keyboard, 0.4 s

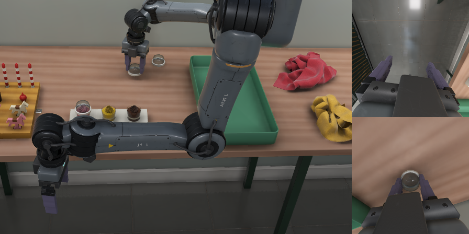R -82 1095 1578, 0 100 0, -97 0 25, 46. L -234 972 824, 0 100 0, 8 0 100, 94. Base. Camera 1132, 5 64 76, 100 -7 0

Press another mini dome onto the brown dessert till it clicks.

R> d3 r45 s68 x1
